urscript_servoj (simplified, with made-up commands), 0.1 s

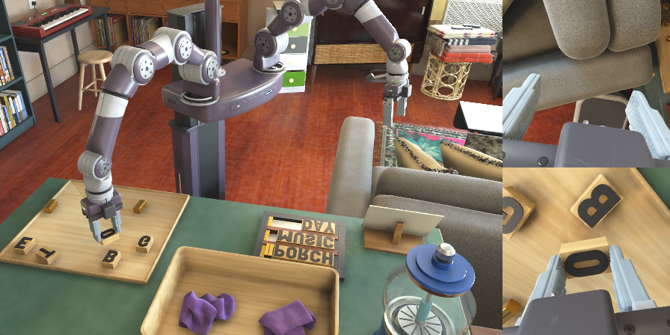R joints 79 53 28 66 0 33 -72, 151 -651 75, 0 -1 -100, -12 -99 1, 49. L joints 6 39 9 80 1 42 -6, 568 234 258, 15 0 -99, 0 -100 0, 94. Torso joints 796. Base. Camera 1038 -1120 895, -53 66 -54, 77 64 3
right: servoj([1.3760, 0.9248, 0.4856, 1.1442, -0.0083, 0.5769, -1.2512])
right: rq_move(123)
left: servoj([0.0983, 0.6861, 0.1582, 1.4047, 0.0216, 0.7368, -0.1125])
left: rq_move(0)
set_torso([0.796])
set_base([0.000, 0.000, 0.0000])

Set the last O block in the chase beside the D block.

right: servoj([1.2768, 0.7884, 0.5592, 1.2896, -0.0091, 0.5081, -0.8978])
right: rq_move(148)
left: servoj([0.0983, 0.6869, 0.1578, 1.4037, 0.0223, 0.7376, -0.1132])
set_base([0.000, 0.000, -0.0002])
